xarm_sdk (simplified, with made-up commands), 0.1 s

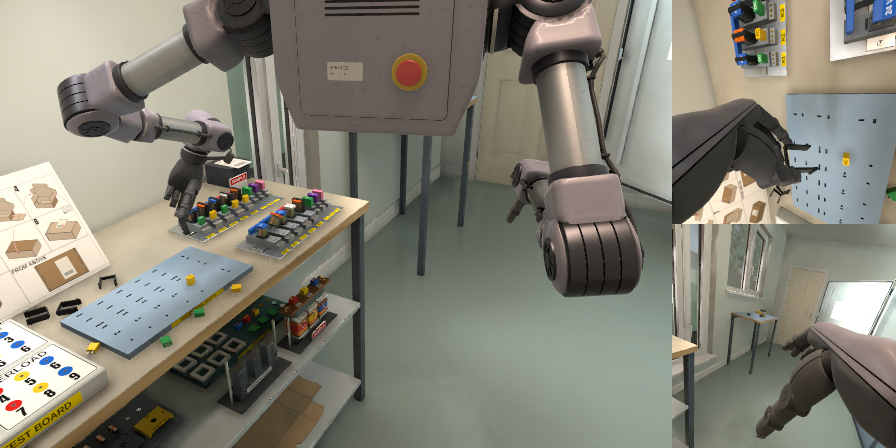R 316 -240 211, 45 38 -81, 89 -17 42, 96, tips 15 -12 123, 26 105 124, 5 106 125, -16 106 122, -40 102 103. L 192 534 145, -75 0 -66, -56 -54 64, 21, tips 14 -17 126, 22 -63 127, 5 -43 115, -11 -40 67, -27 -38 60. Base. Camera -769 -149 655, 86 26 -44, 27 -96 -3
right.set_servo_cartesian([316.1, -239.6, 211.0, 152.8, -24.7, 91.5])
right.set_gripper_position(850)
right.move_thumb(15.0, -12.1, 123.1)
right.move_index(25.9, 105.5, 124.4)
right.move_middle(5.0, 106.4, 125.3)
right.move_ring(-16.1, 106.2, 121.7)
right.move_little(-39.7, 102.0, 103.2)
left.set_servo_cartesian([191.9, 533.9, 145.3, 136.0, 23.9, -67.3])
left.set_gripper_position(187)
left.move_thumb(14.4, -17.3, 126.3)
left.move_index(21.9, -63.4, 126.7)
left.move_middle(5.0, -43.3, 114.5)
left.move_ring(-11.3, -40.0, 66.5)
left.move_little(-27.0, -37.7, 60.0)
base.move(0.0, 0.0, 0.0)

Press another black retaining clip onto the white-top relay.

right.set_servo_cartesian([316.1, -239.3, 211.1, 152.8, -24.7, 91.5])
right.move_index(25.9, 105.4, 124.4)
right.move_ring(-16.1, 106.2, 121.8)
left.set_servo_cartesian([221.3, 516.8, 151.2, 132.8, 13.3, -80.4])
left.set_gripper_position(56)
left.move_thumb(16.0, -29.0, 125.2)
left.move_index(21.1, -53.5, 123.9)
left.move_middle(5.0, -43.1, 114.4)
left.move_ring(-11.3, -39.3, 66.0)
left.move_little(-27.1, -37.7, 60.3)
base.move(-0.1, 0.2, 0.0)
